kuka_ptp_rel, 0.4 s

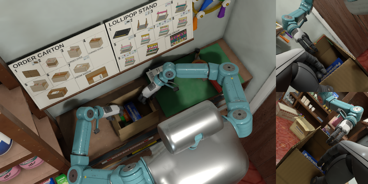R joints 68 32 -78 96 97 -51 -40, 423 -10 177, -1 17 -99, -3 99 17, 28, tips 15 23 125, 21 66 125, 4 66 125. L joints 39 46 -36 102 94 -75 -54, 416 175 178, 1 -16 -99, -3 99 -16, 29, tips 15 -22 125, 21 -66 125, 4 -66 125. Torso joints 421. Base. Camera -167 264 1648, 40 -15 -90, -45 -89 -5

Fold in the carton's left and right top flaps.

R: PTP_REL {A1 -7.07, A2 -2.50, A3 3.39, A4 -3.83, A5 5.20, A6 5.84, A7 -9.95}
R: GRIP(14.0)
R: SET_thumb({thumb_x -0.9, thumb_y 2.7, thumb_z -1.3})
L: PTP_REL {A1 -4.99, A2 -3.83, A3 2.09, A4 -3.64, A5 4.66, A6 4.82, A7 -7.19}
L: GRIP(12.5)
L: SET_thumb({thumb_x 0.7, thumb_y -2.2, thumb_z -0.8})
L: SET_index({index_x 0.0, index_y 1.1, index_z 0.0})
L: SET_middle({middle_x 0.0, middle_y 1.1, middle_z 0.0})
